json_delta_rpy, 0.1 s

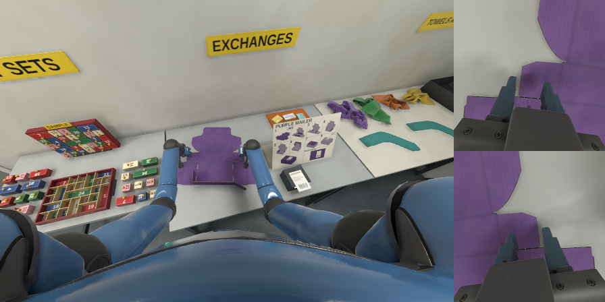R 603 -147 47, 36 6 -93, -4 -100 -8, 40. L 629 215 45, 35 -11 -93, -10 -99 8, 40. Base. Camera 101 -5 872, 55 -4 -84, -7 -100 0

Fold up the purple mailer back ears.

{"right": {"position": {"x": -1.4, "y": 0.9, "z": -11.3}}, "left": {"position": {"x": -2.6, "y": -0.7, "z": -10.6}}}
